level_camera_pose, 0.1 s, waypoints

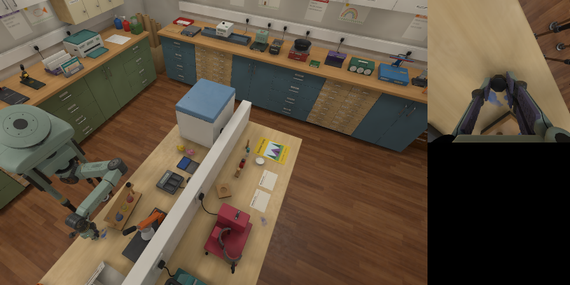R -709 1363 394, -1 100 0, -49 0 87, 29. Base. Camera 1384, 1 77 64, 100 -1 0
R323841349499600500451500587029 B500500500

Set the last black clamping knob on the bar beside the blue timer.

R323836349499600500451500587022
